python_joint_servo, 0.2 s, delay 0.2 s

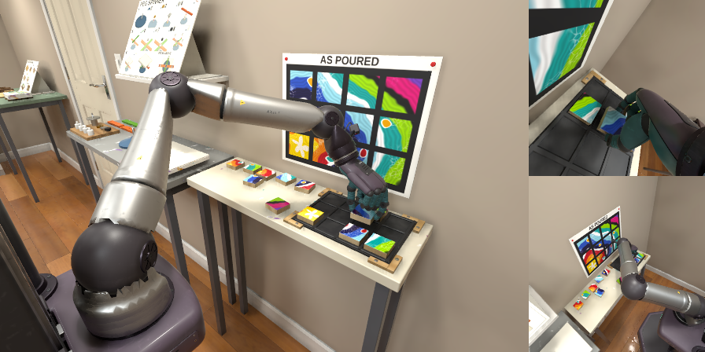R joints -37 58 -76 90 28 53 54, 562 -178 48, 0 0 -100, 6 -100 0, 29, tips 15 16 124, 15 76 125, 7 45 63, -10 42 56, -22 42 51. Torso joints 565. Base. Camera -20 -402 437, 64 62 -45, 69 -73 -2
arm.servo_j([-0.643, 1.009, -1.329, 1.568, 0.484, 0.917, 0.935])
arm.gripper.move(0.029)
arm.move_thumb(0.015, 0.016, 0.124)
arm.move_index(0.015, 0.076, 0.125)
arm.move_middle(0.007, 0.045, 0.063)
arm.move_ring(-0.010, 0.042, 0.056)
arm.move_little(-0.022, 0.042, 0.051)
torso.move(0.565)
base.move(0.000, 0.000, 0.000)

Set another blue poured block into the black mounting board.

arm.servo_j([-0.633, 1.041, -1.342, 1.548, 0.502, 0.949, 0.961])
arm.gripper.move(0.014)
arm.move_thumb(0.016, 0.030, 0.122)
arm.move_index(0.016, 0.062, 0.123)
arm.move_ring(-0.011, 0.042, 0.056)
arm.move_little(-0.021, 0.041, 0.052)
